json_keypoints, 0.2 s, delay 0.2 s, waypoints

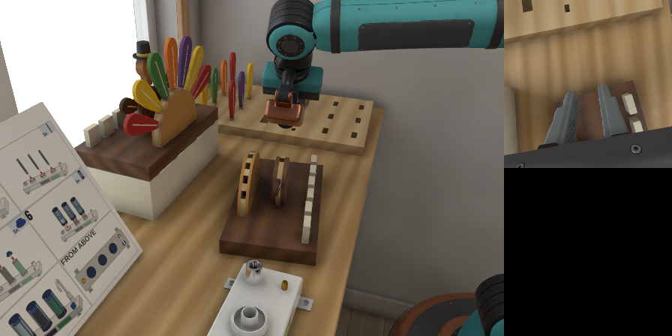R 596 -26 155, 5 -44 -90, -100 -9 -1, 24. Base. Camera 395 855 554, 27 -82 -51, -95 -33 3
{"arm": {"points": [590.6, 26.9, 263.0, 618.4, -24.0, 155.6, 574.3, -28.0, 155.2]}, "base": [0.0, 0.0, 0.000]}

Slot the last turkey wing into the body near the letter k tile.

{"arm": {"points": [611.2, -111.7, 246.4, 636.7, -146.6, 132.3, 592.5, -149.2, 131.8]}, "base": [0.3, -0.5, 0.001]}
